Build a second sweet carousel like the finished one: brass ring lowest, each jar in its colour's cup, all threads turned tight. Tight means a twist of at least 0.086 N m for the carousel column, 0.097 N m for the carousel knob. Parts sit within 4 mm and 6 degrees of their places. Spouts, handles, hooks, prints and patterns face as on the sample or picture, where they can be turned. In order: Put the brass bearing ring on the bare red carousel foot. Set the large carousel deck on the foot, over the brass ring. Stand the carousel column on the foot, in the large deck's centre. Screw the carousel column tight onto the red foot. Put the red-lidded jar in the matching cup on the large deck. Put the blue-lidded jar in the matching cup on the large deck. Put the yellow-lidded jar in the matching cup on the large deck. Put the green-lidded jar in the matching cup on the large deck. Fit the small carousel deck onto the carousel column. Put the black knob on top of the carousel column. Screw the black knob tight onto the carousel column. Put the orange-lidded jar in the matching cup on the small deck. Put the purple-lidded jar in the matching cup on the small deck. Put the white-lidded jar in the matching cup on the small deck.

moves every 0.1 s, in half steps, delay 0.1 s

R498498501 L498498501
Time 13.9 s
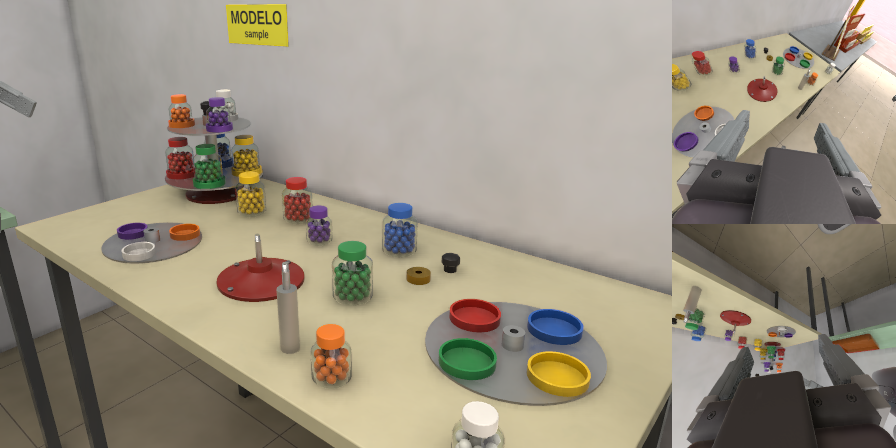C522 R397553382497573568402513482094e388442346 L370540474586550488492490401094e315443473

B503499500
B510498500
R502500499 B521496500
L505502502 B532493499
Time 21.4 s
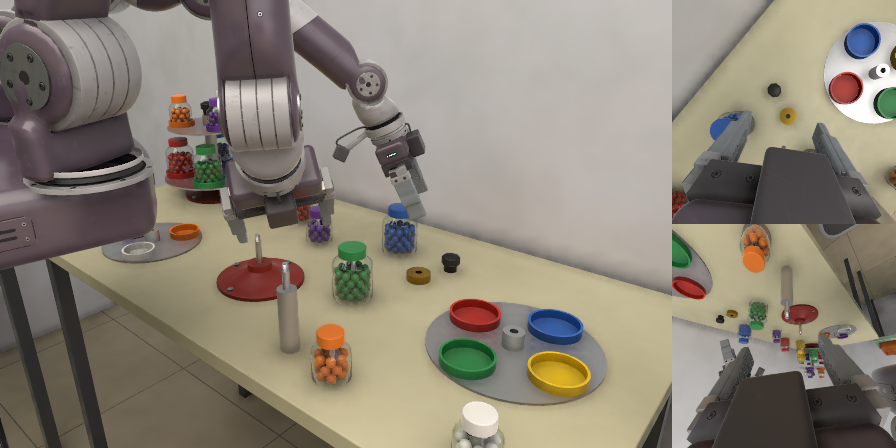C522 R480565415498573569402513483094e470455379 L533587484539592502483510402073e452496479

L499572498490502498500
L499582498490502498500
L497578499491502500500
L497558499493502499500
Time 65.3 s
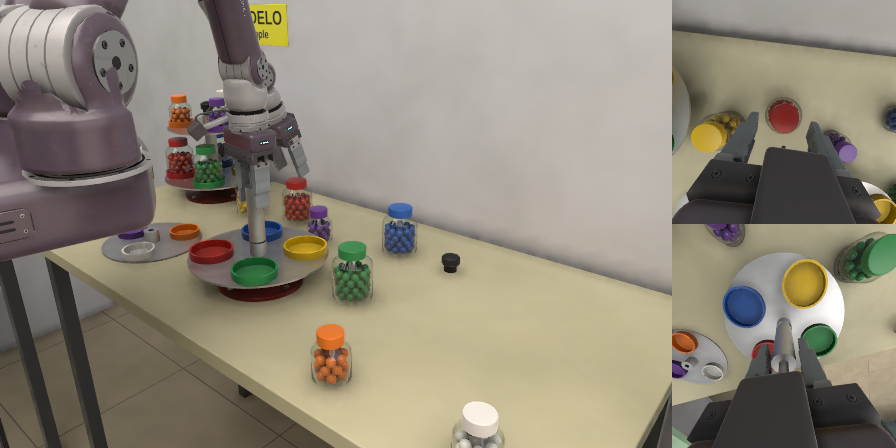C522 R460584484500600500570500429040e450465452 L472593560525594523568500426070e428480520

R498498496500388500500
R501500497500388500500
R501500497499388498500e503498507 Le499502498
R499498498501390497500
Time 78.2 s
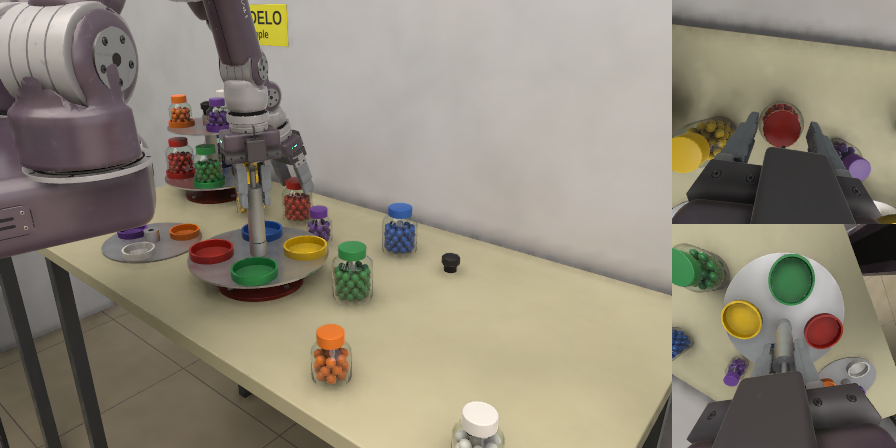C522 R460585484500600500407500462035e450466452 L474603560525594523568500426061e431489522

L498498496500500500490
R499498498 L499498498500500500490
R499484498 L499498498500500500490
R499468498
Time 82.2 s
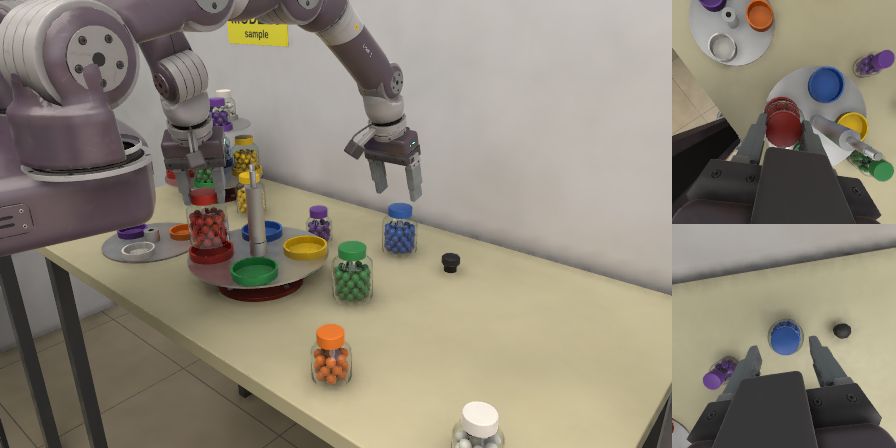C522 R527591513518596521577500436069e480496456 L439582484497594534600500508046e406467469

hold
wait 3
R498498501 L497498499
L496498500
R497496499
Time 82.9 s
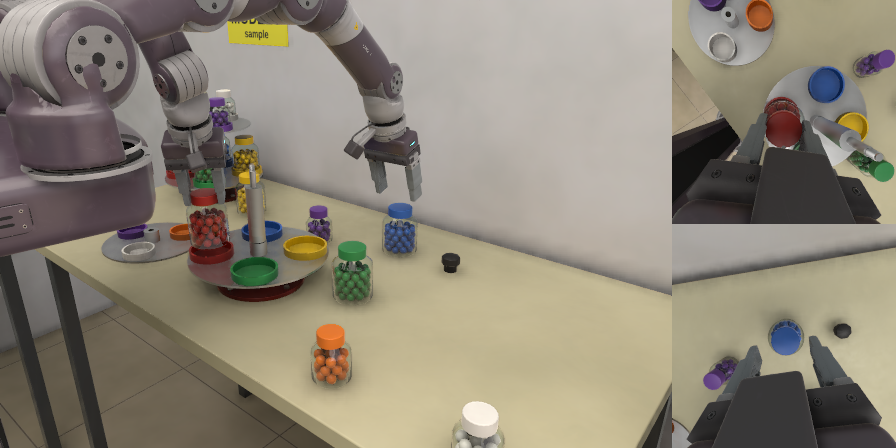C522 R527591513518596521577500436069e480497456 L438582484497594534600500508046e406467469

hold
hold
R499510498 L499504507
R500524500 L496512515e512508508
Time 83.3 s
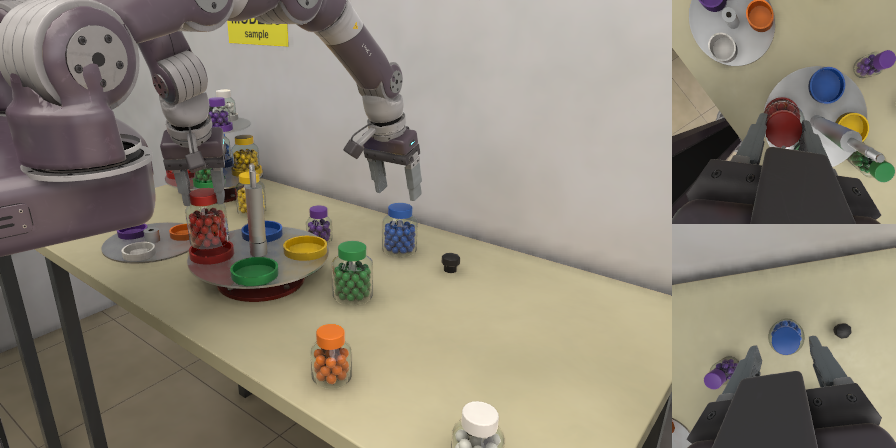C522 R527591513518596521577500436069e480496456 L438582484497594534600500508046e406467469

R503538501 L497522512e524510504
R504542503 L498526505e529512500
R503536501 L497524499e525514497
R502524499 L493528499e528516498
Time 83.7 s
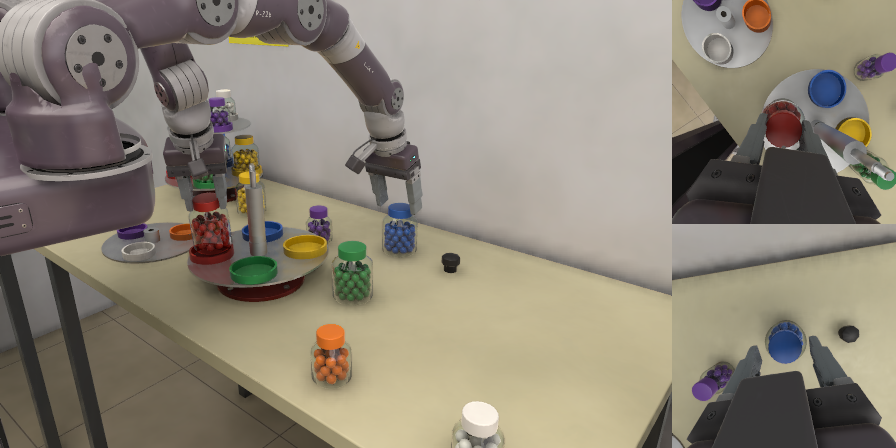C522 R527599513518596521577500436069e481503457 L438585486499594535600498508046e409468470

R501514502 L495528503e526518499
Le521518501
hold
hold
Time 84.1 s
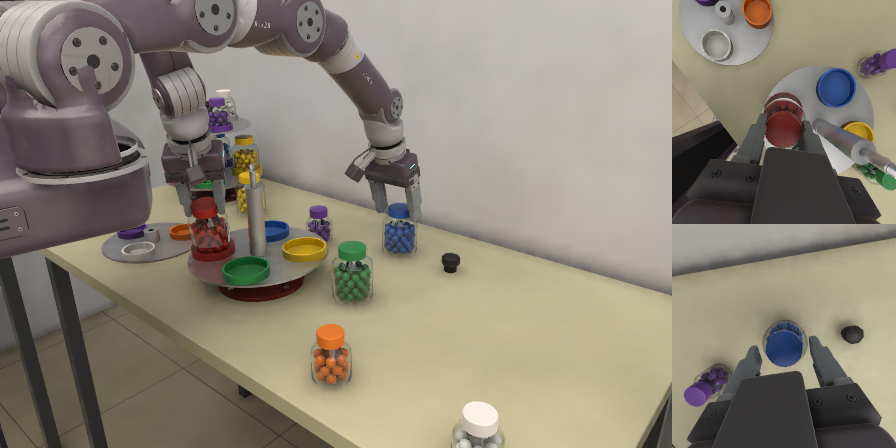C522 R527602513518596521577500436069e481507457 L438588486498594535600500508046e412469469

hold
hold
R497494495
R497494495
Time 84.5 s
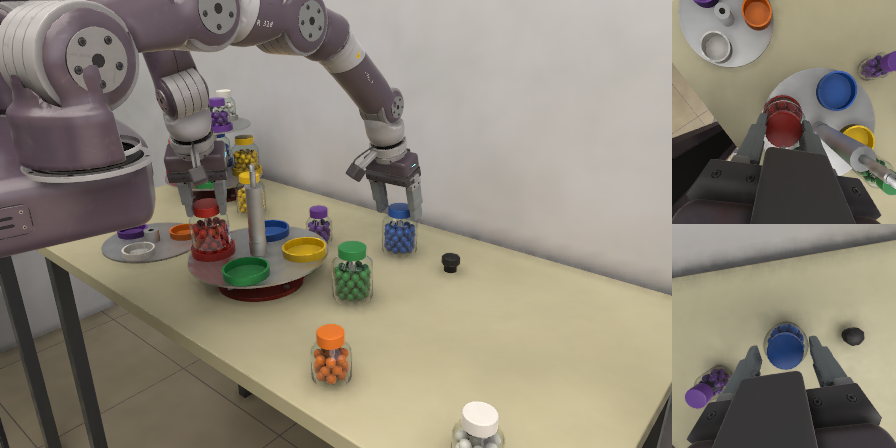C522 R527602513518596521577500436069e481507457 L438588487498594535600499508046e412470470

hold
hold
R497498499500500500460 L495508498498500501523
R497498499500500500460
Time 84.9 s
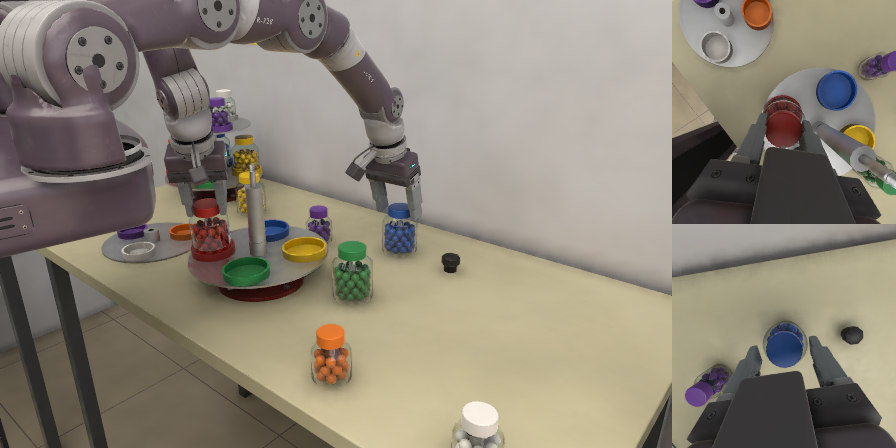C522 R527601513518596521577500436069e481506457 L438588487498594535600500508046e412470470

R499498498500500500460
R499498498500500500490
R499498498500500500490 L499496498
R497498499500500500490 L500486500
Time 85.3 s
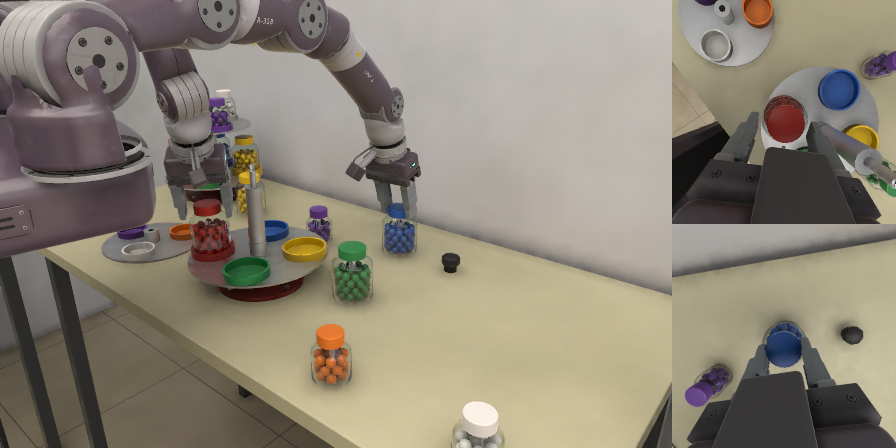C522 R527602513518596521577500436046e481506457 L438589487497594534600500508069e413471470

R497496499 L499474503
R497486499 L499466522496502500500
R495474498 L501466546488508499500
R481460498500496500500 L504476571482514499500
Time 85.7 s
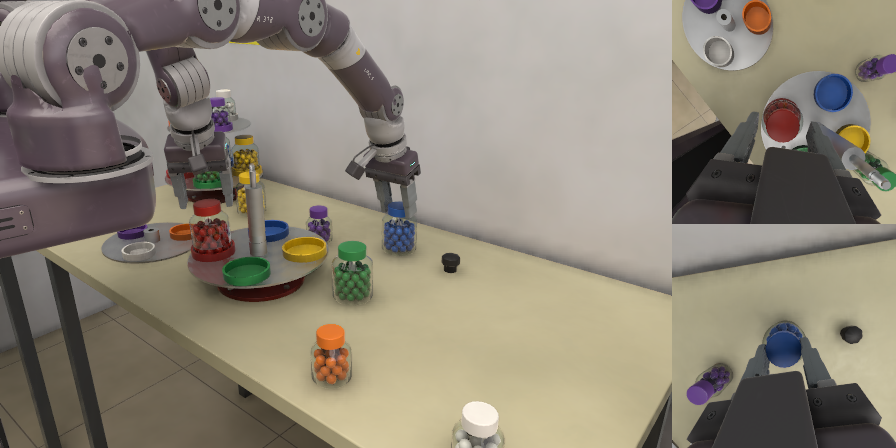C522 R527600513518596521577500436046e481505457 L438584490498595531600500507069e411467471

R463450495500494500500 L503490587476520500500
R439446493500490500500 L504502598474524501500
R417450492500484500500 L506508603478524501500
R403458490498480501500 L506514603486524502500
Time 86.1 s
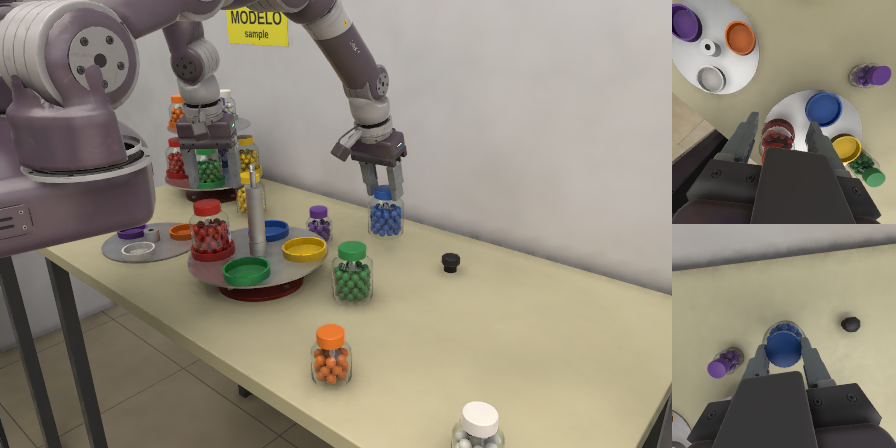C522 R518590512517596523581500441046e477493456 L439583508501599513600500492069e415460487

R396464489498480501500 L504516604490524502500
R393468488498480501500 L503518607495524503500
R391472489499480503500 L504518608500526500500
R388474488499478503500 L505516610505526497500
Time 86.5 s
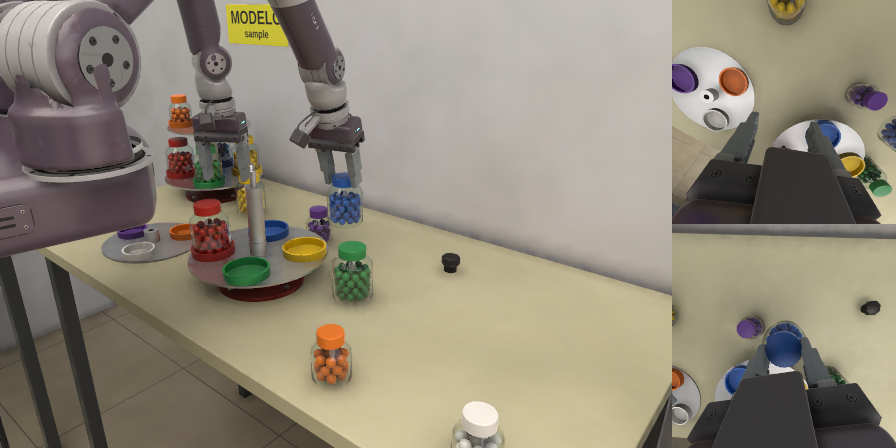C522 R497583510514596524588499453046e467478455 L440587530501600505597500475069e423461510

R388476488500478500500 L506516612510524498500
R390478487500480500500 L507516614512524497500
R392484486499480503500 L508516611515526495500
R402492488499482503500 L509514604515524495500
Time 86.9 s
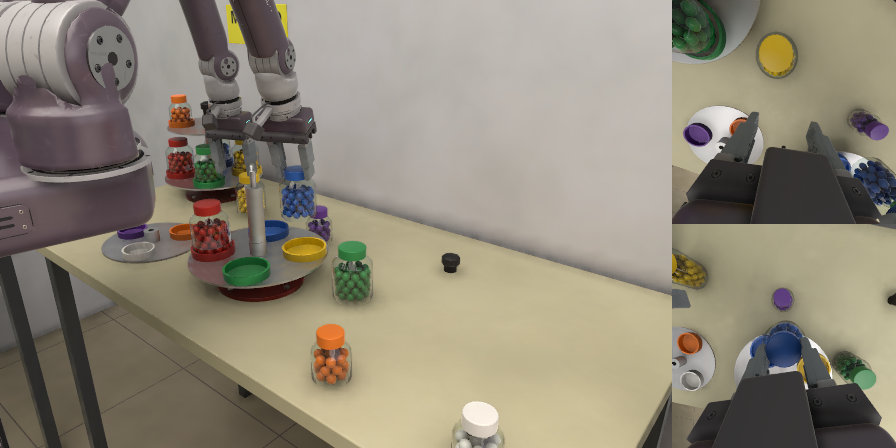C522 R475579508510596526594499466046e455469453 L442590553505599509591499458069e420468523

R419500491500484500500 L508512589513520494500
R446508492500490500500 L507508567511514495500
R471514494 L503506545509510496500
R489512494 L502502523505506497500
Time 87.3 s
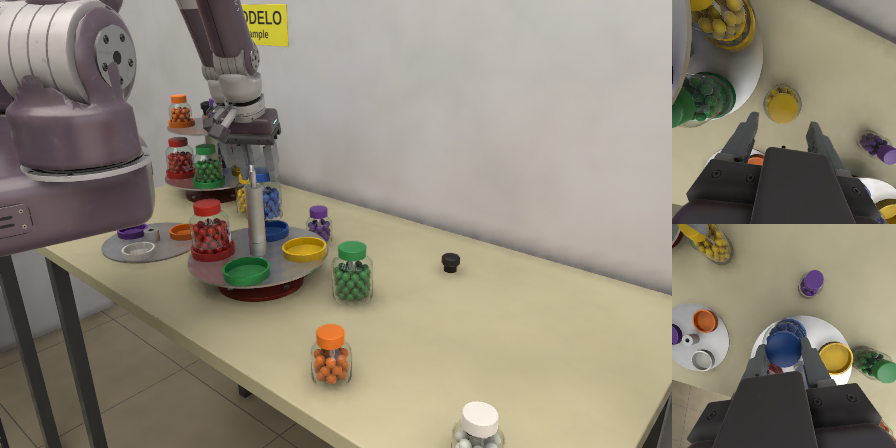C522 R460580506507596527597499475046e447466453 L443593570511598516585500447069e418475531

R495506498 L502500508
hold
hold
hold
hold
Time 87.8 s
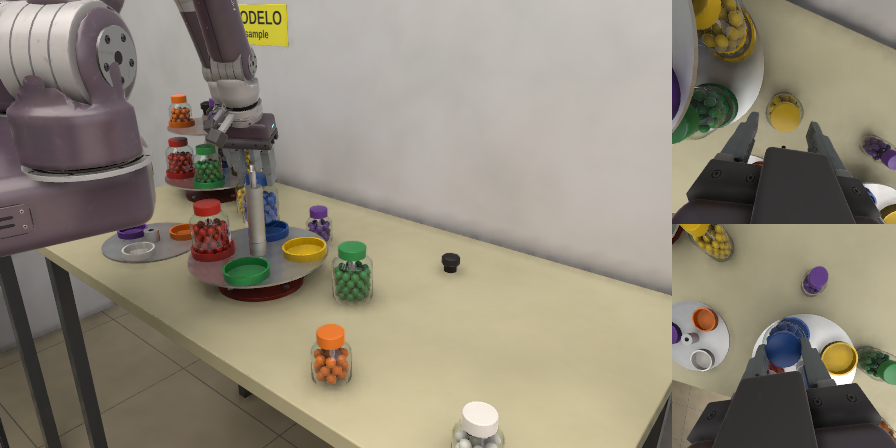C522 R459581506507596527597500475046e446467454 L443594572512598517584500445069e417476533

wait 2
R503500496
L500496496
R501500497
hold
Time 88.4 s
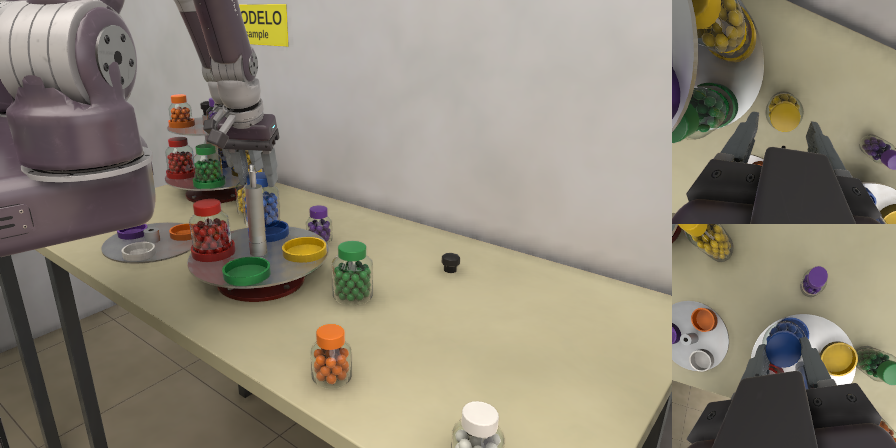C522 R460582506507596527597500475046e446467454 L443594572512598517584500445069e417476533

L501498497
hold
R505498496 L501502497
R515500491 L504510498
R518508492 L506522499
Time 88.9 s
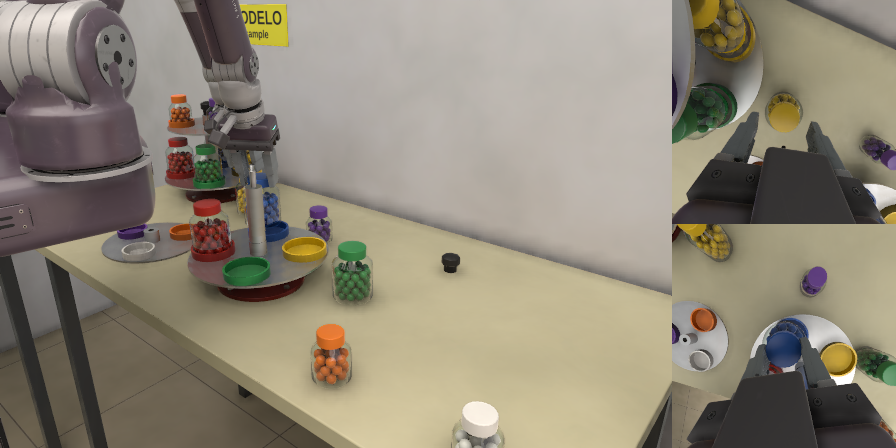C522 R461582506507596527597500475046e447467454 L443594572512598517584500445069e417477533

R512518492 L504532500
R505524496 L503532501
R501520497 L500526500
R496514497 L499514498
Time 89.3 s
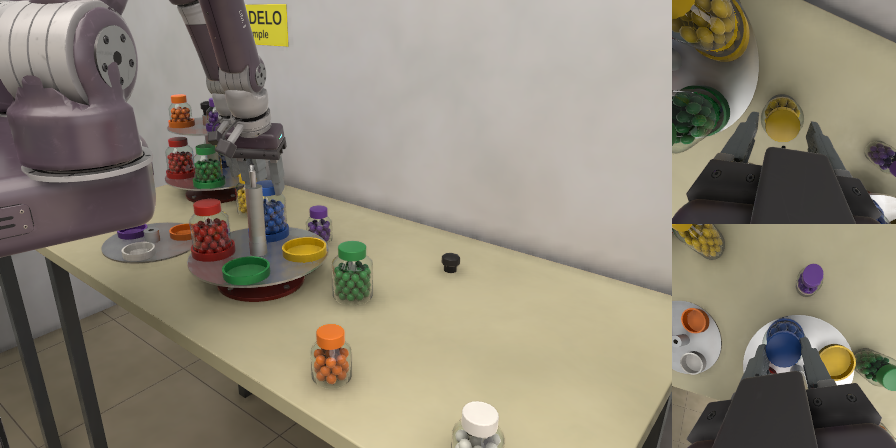C522 R463586505507596526597500475046e449470455 L444601573511598517584500445069e419482535

R492504497 L501504497
R488500497
R486498498
R486500498
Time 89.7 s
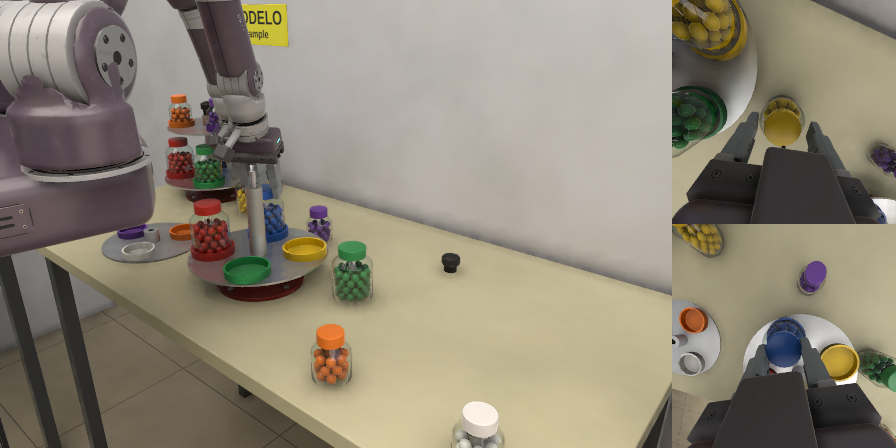C522 R462588505507596527597499475046e448471456 L445602573512598517584500445069e419484535

R487498500
R488498499
R492498497
hold
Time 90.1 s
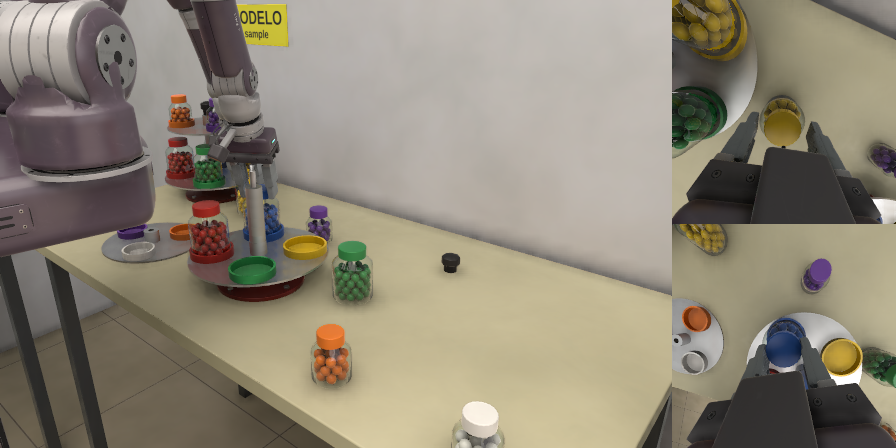C522 R460588505507596526597499475046e447471456 L445602573512598517584500445069e419484535

hold
hold
R497500499500498500523 L499498498500500500460
L499498498500500500460
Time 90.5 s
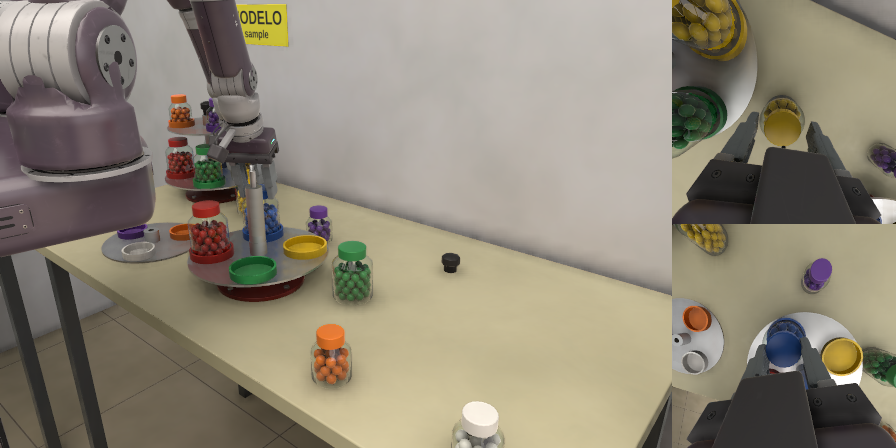C522 R459588505507596527597499475047e447471456 L445602573512598517584500445069e419484535

R499498498501500502500 L499496498500500500460
L498496496500500500490
R500492496 L499496498500500500490
R500478496 L499496498500500500490
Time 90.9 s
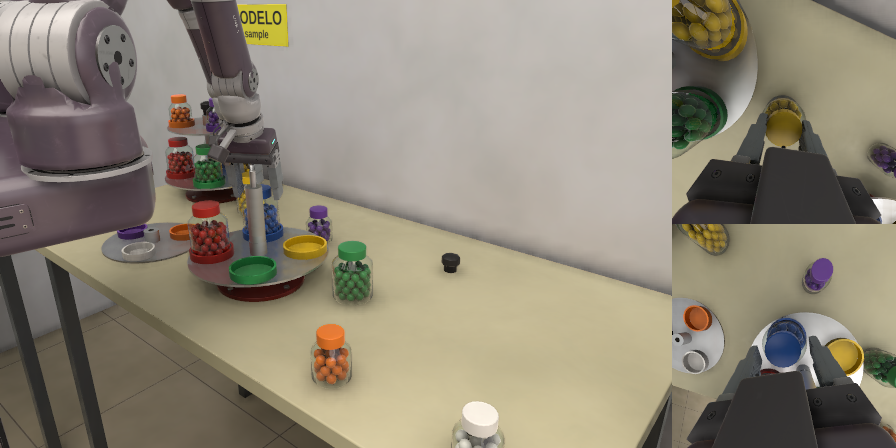C522 R459588505506596527597500476069e447471456 L444602573512598517584500445046e419484535

R513462494500498500500 L498490496
R536452488502492499500 L500480496
R564460477502486499500 L507464490502502499500
R589480469502482499500 L517450479503506501500
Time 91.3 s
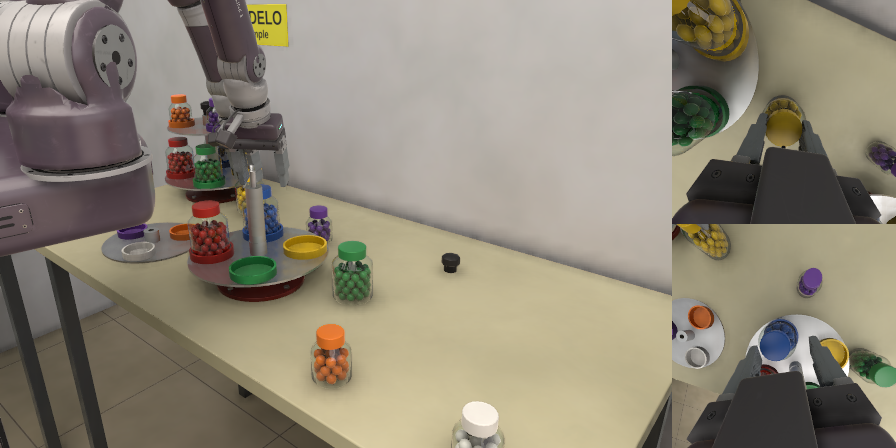C522 R464580504506596528598500480069e449467453 L444600573512598517584499445046e419483535

R603500461504478498500 L529442462501510502500
R603510450504476498500 L544440447500516500500
R593514435504476498500 L555444433500522500500
R579514419503478496500 L561450423500524500500
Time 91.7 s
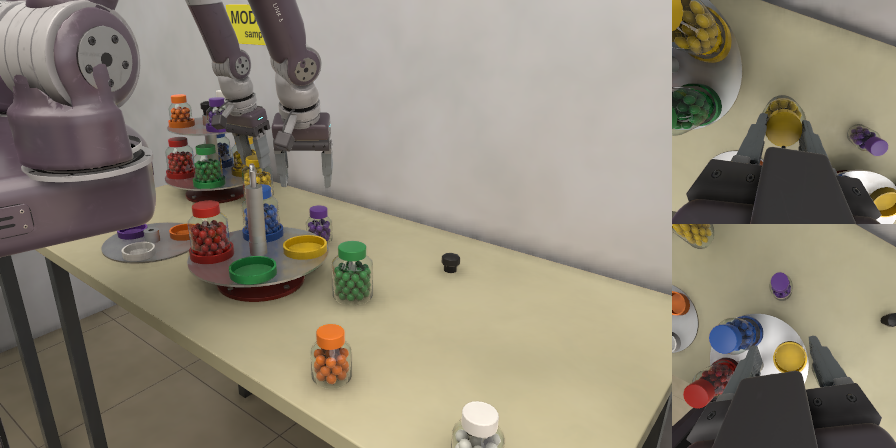C522 R485580496501595531600501495069e460469444 L452589565513598517578500438046e421473528

R563516407503478496500 L563456418499524498500
R549518398502476499500 L563460413499526498500
R539522400502476499500 L561462412500526500500
R531528410502480499500 L554462408498524501500
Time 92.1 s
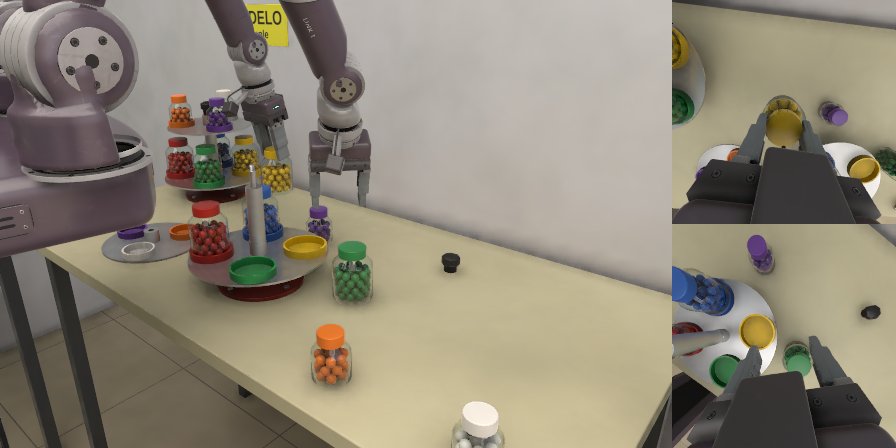C522 R498584477495594533599501512069e469472432 L465580548516598514566500425046e426466516

R522532433501484497500 L549462407498524501500
R508532461 L543462403499526498500
R501524484 L535462400499526498500
R497512495 L525464398498526501500
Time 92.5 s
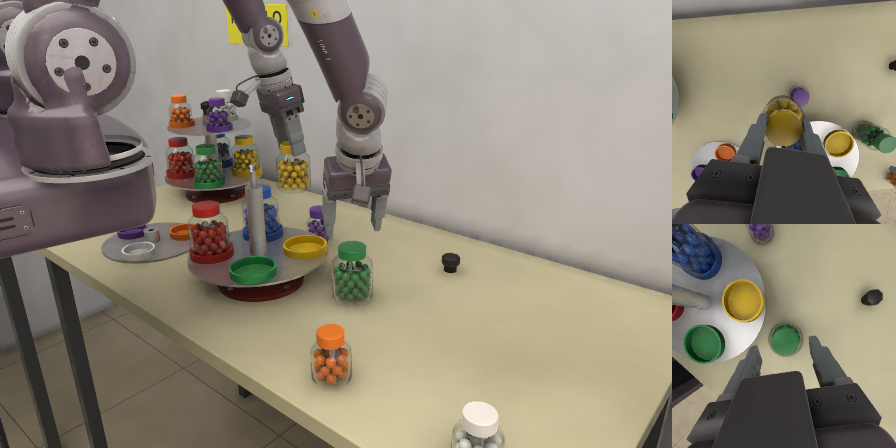C522 R502590466493594534598500521069e474477424 L475573529518598511552501414046e429460504

R497504499500500500500 L520464396498524501500
R497500499 L515464394497524499500
L509470392499526498500
L507484391500526500500
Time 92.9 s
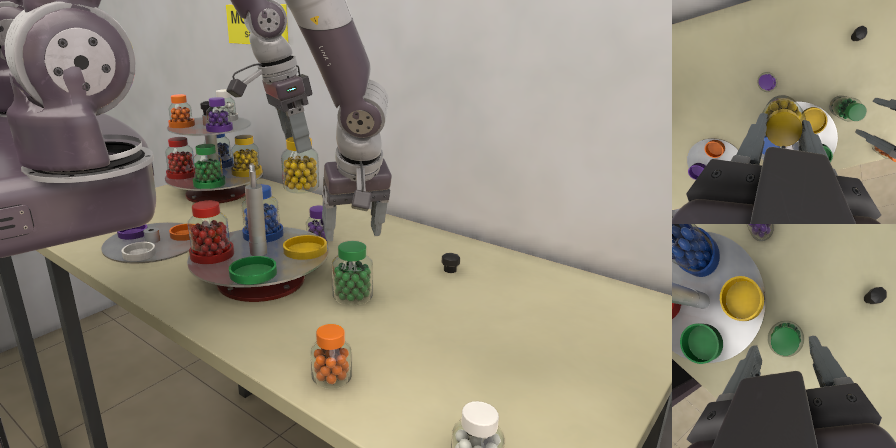C522 R502591466493594534598500521069e474479425 L480566508520598508536500407046e428454492

L507506397498524501500
L508538413498524501500
L505560436497522499500
L501568464499520498500
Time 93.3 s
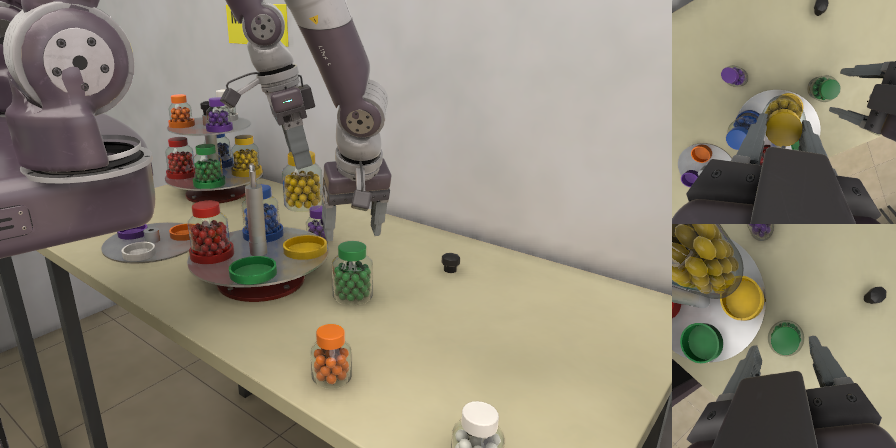C522 R502591466493594534598500521069e474479425 L481570488520598504519501402046e430454482

L498558486500514500500
L496542495500508500500
L497524499
L497510499
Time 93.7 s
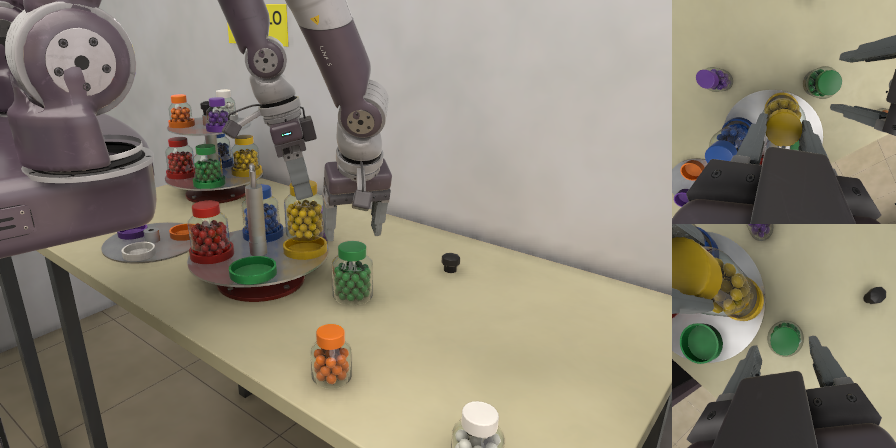C522 R502591466493594534598500521069e474479425 L482581485521598502511500401046e437462480

hold
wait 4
L496498500
R496498502 L495498503
hold
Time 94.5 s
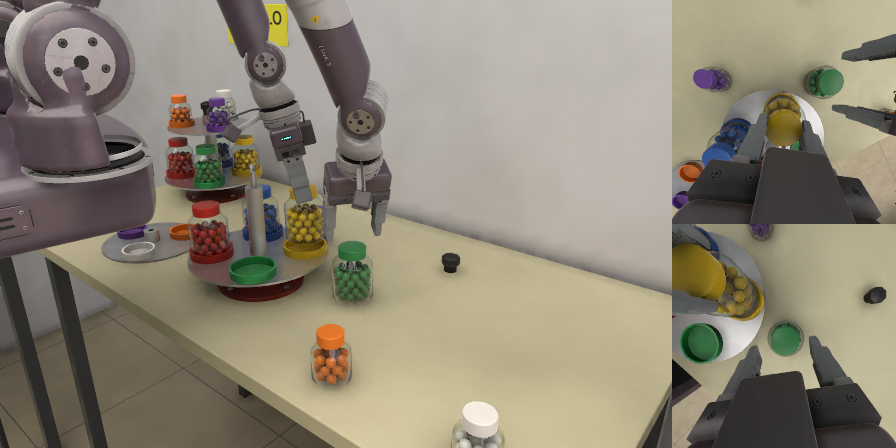C522 R502591466493594534598500521069e474479425 L482582485521598502510500401046e438463481

hold
hold
R496510502 L498508496
R495522504 L500518496
R496536506 L500524496
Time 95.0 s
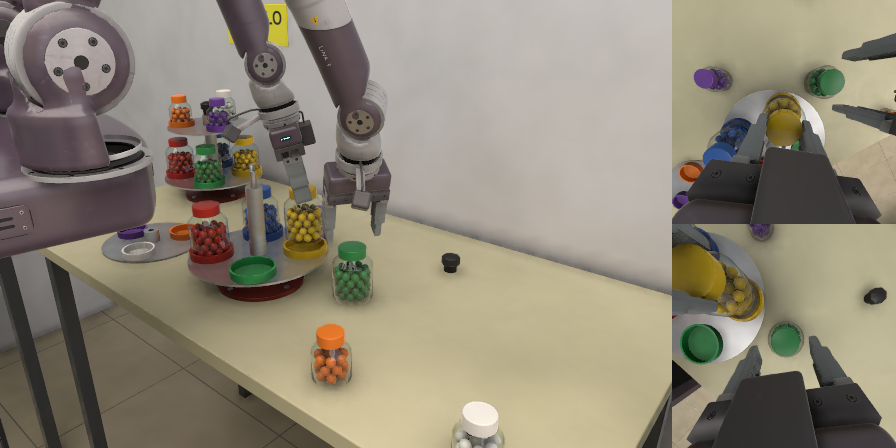C522 R502592466493594534598500521069e475480425 L481583486521598502511500401046e438463481

R497542508 L499524498
R496536506 L497520499
R498522505 L498516501
R497510504 L496508502
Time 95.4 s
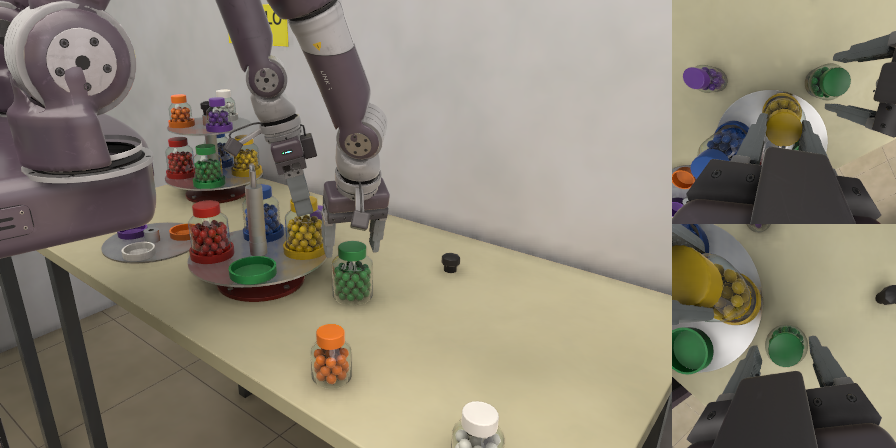C522 R502600468492594534598500521069e476486427 L482588485521598502511500401046e441467481

L496504506
L497502508
L498502510
L497502508
